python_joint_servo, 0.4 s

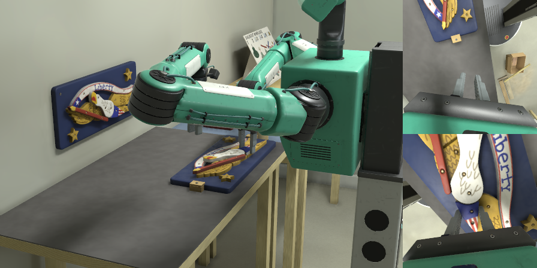R joints 99 55 -115 141 -101 75 18, 359 -216 43, 0 0 -100, 93 -38 0, 39. L joints 112 54 -90 135 111 -93 -33, 377 197 231, 0 0 -100, -90 43 0, 21. Torso joints 611. Base. Camera -252 1619 715, 37 -88 -31, -92 -39 0
right.servo_j([1.734, 0.968, -2.012, 2.457, -1.755, 1.306, 0.312])
right.gripper.move(0.039)
left.servo_j([1.949, 0.938, -1.579, 2.359, 1.940, -1.619, -0.583])
left.gripper.move(0.021)
torso.move(0.611)
base.move(0.000, 0.000, 0.000)

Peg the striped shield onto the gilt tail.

right.servo_j([1.735, 0.969, -2.009, 2.462, -1.754, 1.309, 0.315])
right.gripper.move(0.054)
left.servo_j([1.951, 0.938, -1.577, 2.360, 1.943, -1.620, -0.581])
base.move(0.000, 0.000, 0.001)
